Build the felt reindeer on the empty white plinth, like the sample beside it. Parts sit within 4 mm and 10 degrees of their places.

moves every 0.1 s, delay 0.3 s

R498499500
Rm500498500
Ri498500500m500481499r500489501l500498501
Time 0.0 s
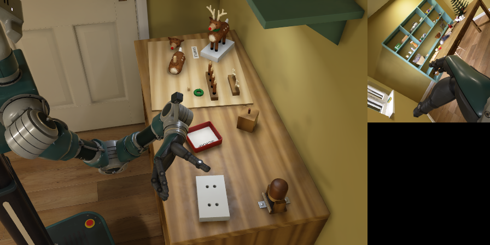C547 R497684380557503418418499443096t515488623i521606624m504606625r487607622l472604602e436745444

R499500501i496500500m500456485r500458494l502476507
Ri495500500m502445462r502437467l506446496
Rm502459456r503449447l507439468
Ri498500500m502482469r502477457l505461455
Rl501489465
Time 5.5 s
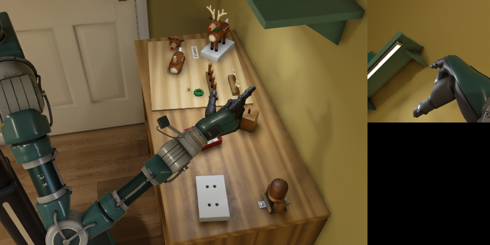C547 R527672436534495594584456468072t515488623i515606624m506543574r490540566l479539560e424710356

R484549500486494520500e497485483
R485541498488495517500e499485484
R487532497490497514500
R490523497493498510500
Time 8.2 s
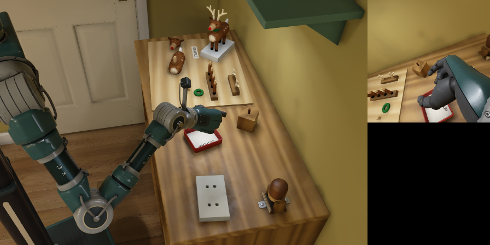C547 R517715472511561578596514476029t515516624i516577625m506543574r490540566l479539560e437721386

R495510553498508494500t500499500i500499500e501502544
R495510553498507493500t500510498i500490498m500500499r500500498l500500499e511495531
R496510551498507493500t500502500i499499500m500500501r500500499l500499500e521488524
R497511545499505495500t500508499i500493499m501500500l500500499e523486521
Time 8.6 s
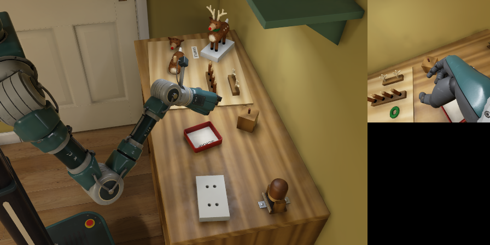C547 R517719494522564573593508465023t515520624i516573625m506543574r490540566l479539560e437724407

R498512537499504497500t500497501i500503501m500500501r500500501l500500501e520486519
R500512527499503499500e512491517
R501512518e505495515
R500508509
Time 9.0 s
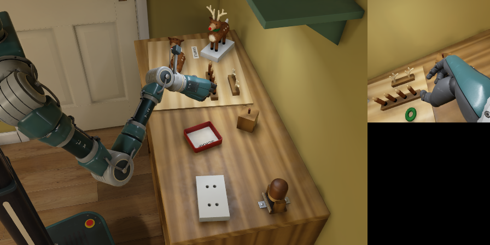C547 R516724512532564570591501458014t515526624i515568625m507543574r490540566l479539559e445719416

R499503503
hold
hold
hold
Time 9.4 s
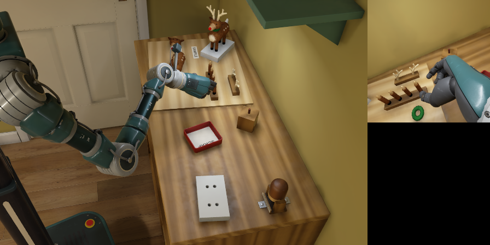C547 R517727517533564569590500456020t515522624i516571625m506543574r490540566l479539560e446717420

hold
R499500500
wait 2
R505512507499500499500t500506500i499496500
R511524514
R513530518499500499500t500506500i500495500
R512526516499501499500t500505500i500495500
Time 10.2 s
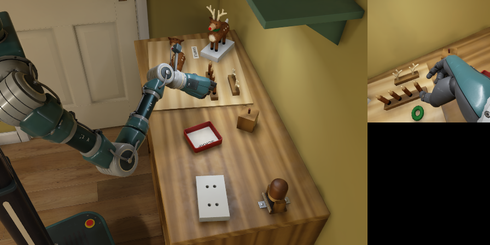C547 R517727517533564569590501456019t515522624i516571625m506543574r490540566l479539560e446717421

R510522513t500504500i500495500
R508518510499500500500t500504500i500495500
R506512507t500504500i501495500
R503508505t500505500i501495500
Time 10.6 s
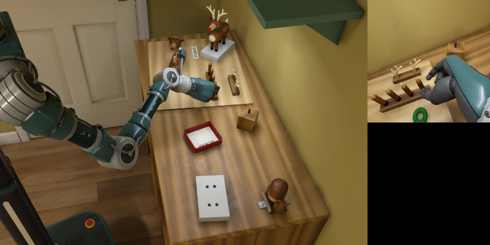C547 R523739523534565568590499456009t515530625i515565626m506543574r490540566l479539560e446716428

R501504503t500505500i501495500
Rt499505500i500495500
R499500500t500502499i500497499
Rt500507497i500494497m500500498r500500498l500500499
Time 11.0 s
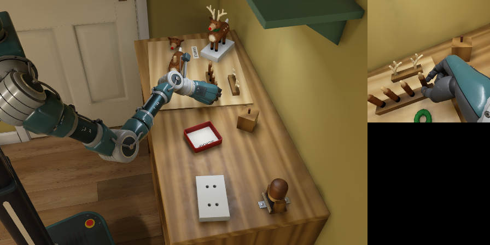C547 R526744526534565568590499456002t516535625i516559626m506543574r490540566l479539560e446715432

Rt501511496i502490496m500500497r500500497l501500497
Rt501513496i502489496m500500497
Rt501512496m500500497r500500497l501501497
Rm500500497r500500497l501500497
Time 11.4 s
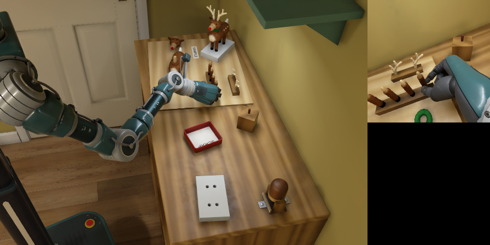C547 R526744526534565568590499456000t516535624i516558625m506543573r490540565l478539559e446715432

Rm500500497l500500498
R499493501m500500497r500500497l500500498e504497499
R499483501e506496499
R498474492500501499500m500500497r500501497l500501498e506499492
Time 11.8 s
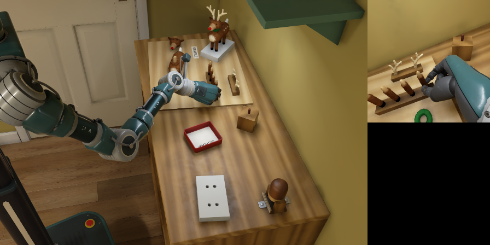C547 R526744526534565568590499456000t516536624i516557625m506544570r490540561l479540555e446715432

R496472477500503499500e502504480
R494478460500504500500m500500497r500501498l500501498e499509468
R494486451500505500500e496510461
R494495446500506499500e493511458
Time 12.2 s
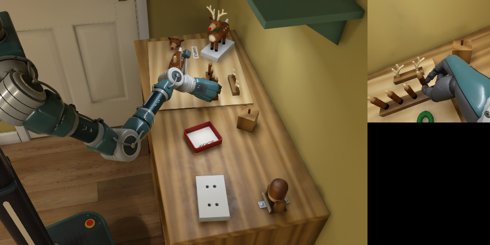C547 R526737524535565567589498455000t516536624i516558625m506544566r490540559l479540553e448715427

R494499445500506499500m500501498r500501499l500501499e491509457
R494501445500506500500e489508458
R495500446500507500500e489505459
R496500446500507499500r499501499e488503460
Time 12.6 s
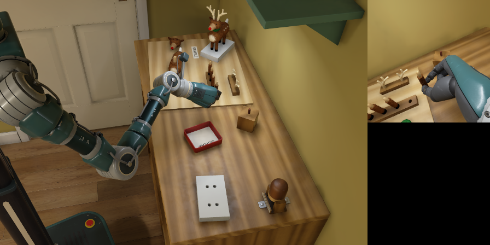C547 R524732504540565564586498449000t516536624i516558625m506544564r490541557l478541552e445719411

R496500445500507499500e488500459
R495500445500507500500e487498459
R495499445500508500500e487496460
R496498445500508500500e486494460
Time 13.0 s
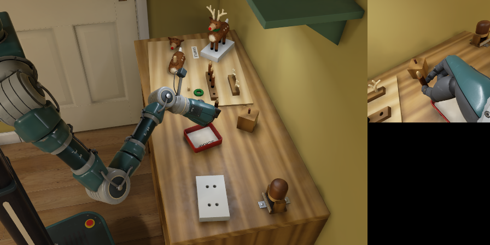C547 R523733482546565561581498441000t516536624i516558625m506545563r490542556l478542551e440721394

R496499445500507500500e486491459
R496499446500506500500e485488459
R495500446500506500500e484486459
R495501446500506500500e483483460
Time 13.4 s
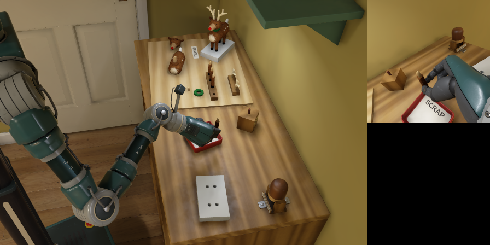C547 R522732459552565556574498433000t516536624i516558625m506545563r490542556l478542551e435718377

R495502446500506500500e483481460
R496503451500505500500e483480464
R496505458500504500500e485482470
R497508468500503500500e487486479
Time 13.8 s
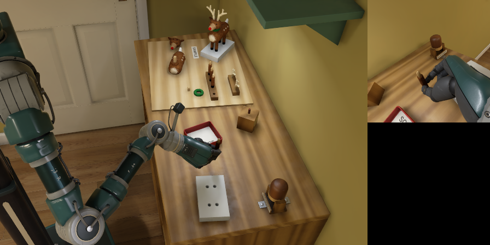C547 R520733436556565552569499427000t516536624i516558625m506545563r490542556l478542551e428712360

R498510478500502500500e490491487
R498509488500502500500e493496493
R498505495
hold
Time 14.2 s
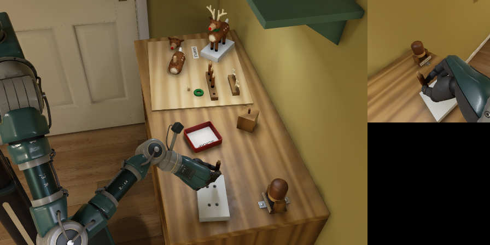C547 R520736420558565549565499424000t516536624i516558625m506545563r490542556l478542551e423706351

hold
R499499501
hold
hold
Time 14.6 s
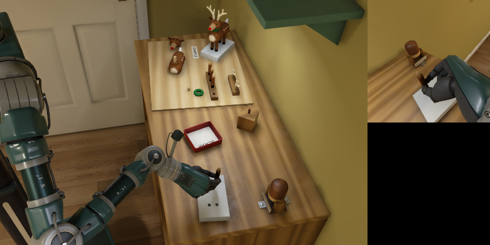C547 R520737418559565548564499423000t516536624i516558625m506545563r490542556l478542551e422706351

hold
R499499501
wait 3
R498500500500500498500
R497503500501499495500
R495505500501499494500
R495506500501499493500
R496506500501500493500
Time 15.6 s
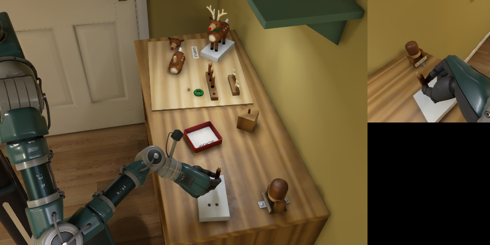C547 R520738418561563549564498423000t516536624i516558625m506545563r490542556l478542551e421707351

R497507501501500495500
R498505501
R498505501
R498506500
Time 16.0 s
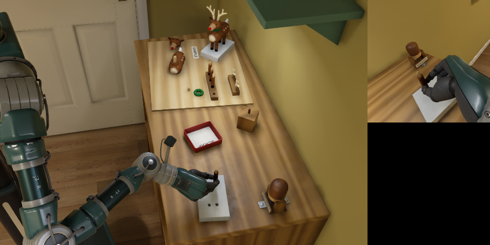C547 R519740418565557550564494424000t516536624i516558625m506545563r490542556l478542551e416709352

R498506500
R499506501
R499505501
R499506501
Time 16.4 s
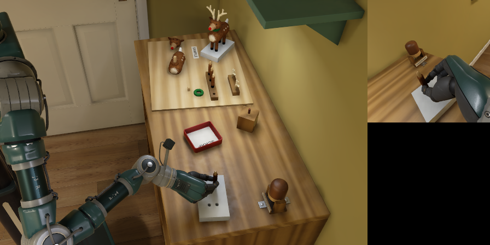C547 R518743418566556551564494424000t516536624i516558625m506545563r490542556l478542551e415710353

R499505500
R499505500
hold
hold
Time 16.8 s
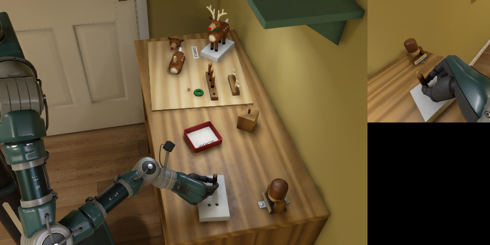C547 R518745418565556551564494424000t516536624i516558625m506545563r490542556l478542551e414711354

Rt500509497i501491497
R499500500t500504499i501496499e503497497
Rt500499500i500501500
Rt500499500i500501500
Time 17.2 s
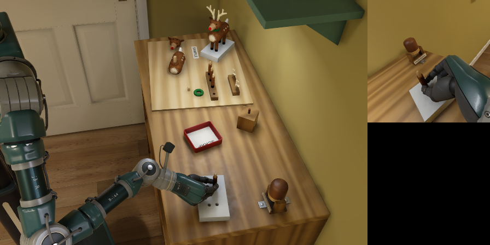C547 R518746418566556551564494424000t516536624i516558625m506545563r490542556l478542551e414712354

R499500501t500498500i500502500
Rt500498500i500502500
Rt500496500i499504500m500500501r500500501
Rt500490500i499510500m500500502r500498503l500500503
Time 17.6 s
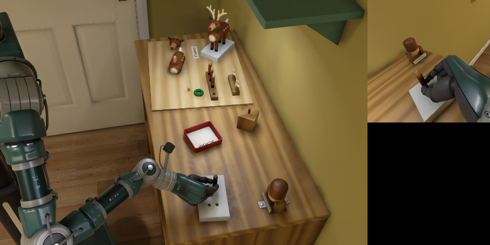C547 R518746418566556551564494424003t516534624i516559625m506545563r490542556l478542551e414711354

Rt499490500i499510500m500499507r500498506l501498505
Rm500499504r500499504l501497504
Rm500499507l501498504
Rm500500505r500500502l500500503
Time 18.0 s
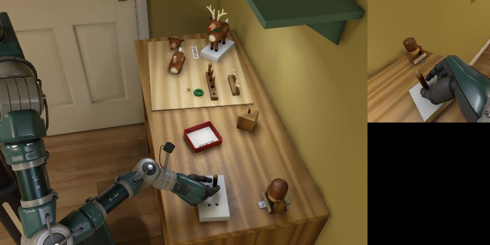C547 R518746418565556551564494424015t516526624i515568625m506544565r490541559l478541554e414711354

Rm500500505
Rr500500502l500500502
Rr500500502
Rm500500501r500500502
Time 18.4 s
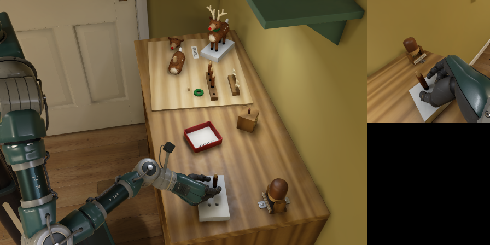C547 R518746418566556551564494424020t515523624i515571625m506543573r490540563l478540558e414711354

Rr500500502l501500501
R496495498r500500502
R489488493
R486477492
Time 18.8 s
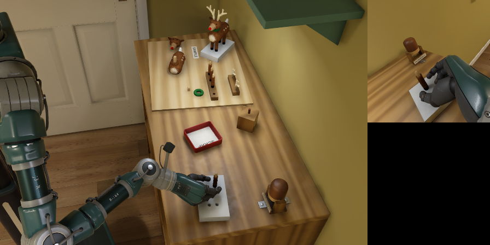C547 R518746418566556551564494424020t515522624i515571625m506543574r490540565l478539559e414711354

R487466496499500501500e503481482
R495458507499500502500e516484488
R505457519500500503500e527493500
R512460529500500504500e534503514
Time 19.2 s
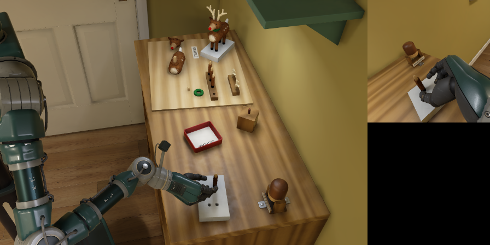C547 R514738416565557550564494424020t515522624i515571625m506543574r490540566l479539560e413706349

R514464534500500504500e537509524
R514471539499500504500e537513532
R514482543500500504500
R512496542500500504500
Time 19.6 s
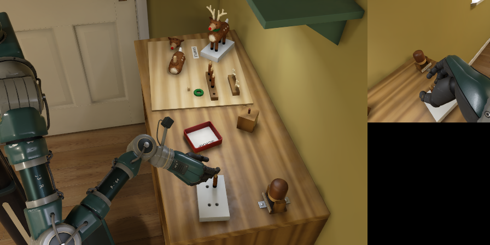C547 R518722425563560550564496423020t515522624i515571625m506543574r490540566l479539560e425706353

R508513536500500503500
R504518528
R503513523500499501500
R502504517
